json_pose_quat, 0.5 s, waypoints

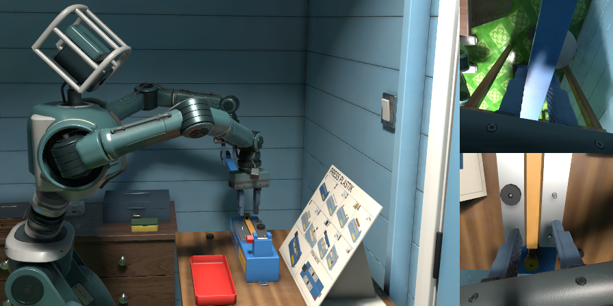R 520 -29 926, 0 0 -100, -97 -25 0, 37. L 519 406 972, 0 -1 -100, 100 -1 0, 25. Base. Camera 230 -1763 1477, 13 97 -21, 99 -13 2
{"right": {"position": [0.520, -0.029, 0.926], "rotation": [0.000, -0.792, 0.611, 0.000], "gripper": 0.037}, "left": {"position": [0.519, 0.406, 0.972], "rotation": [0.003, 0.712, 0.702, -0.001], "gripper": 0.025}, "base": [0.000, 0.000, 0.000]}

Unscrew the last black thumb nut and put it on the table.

{"right": {"position": [0.551, -0.064, 0.912], "rotation": [0.001, -0.636, 0.772, -0.001]}, "left": {"position": [0.519, 0.406, 0.973], "gripper": 0.000}}
